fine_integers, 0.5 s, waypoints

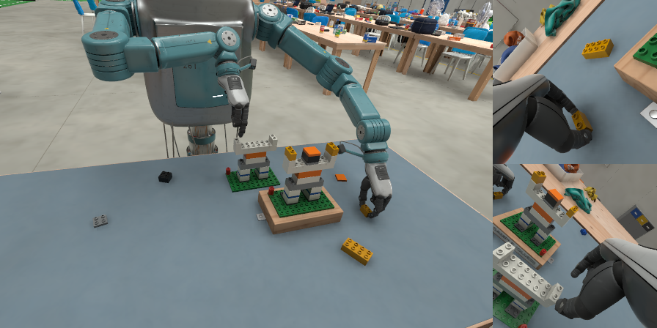R 415 56 196, 1 0 -100, 100 2 1, 26, tips 15 18 124, 15 75 126, 6 44 74. L 633 391 17, 0 0 -100, -100 5 0, 14, tips 16 -26 124, 15 -67 125, 7 -43 67. Base. Camera 1036 -114 524, -78 25 -57, 27 96 6
41501,5612,19602,21962,22424,98,2606,1535,1834,12447,1539,7515,12565,640,4366,7402,63285,39078,1746,-21621,22789,-24,1396,1571,-2613,12393,1517,-6676,12493,656,-4341,6737,0,0,0

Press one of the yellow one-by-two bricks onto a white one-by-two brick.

41498,5602,19499,21969,22434,40,7011,1571,-1220,12328,1567,10540,12427,641,4341,7375,63287,39079,1748,-21602,22751,-42,0,1740,-4582,11848,1814,-4818,11917,657,-4342,6378,-3,63,-3
